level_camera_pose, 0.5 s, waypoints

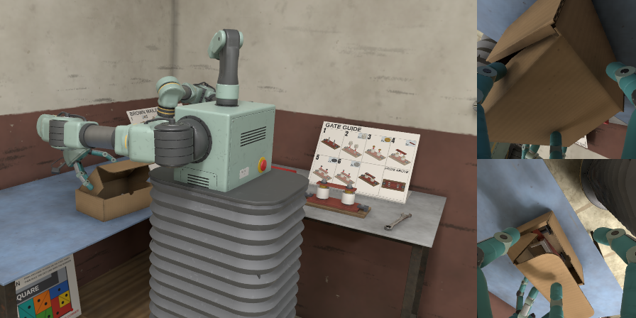R -255 399 1497, -14 99 6, -7 5 -100, 100, tips 0 -58 147, 50 29 147, -51 29 147. L -453 479 1461, 69 72 -4, -54 55 63, 131, tips 0 73 146, 63 -37 147, -64 -38 146. Base. Camera 590, 1 25 97, 100 -6 0
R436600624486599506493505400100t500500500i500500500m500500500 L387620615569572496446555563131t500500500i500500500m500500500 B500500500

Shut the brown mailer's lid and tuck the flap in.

R432600619487598511488510401100i501500500 L387620615569573496446555563116i498502500m505504501
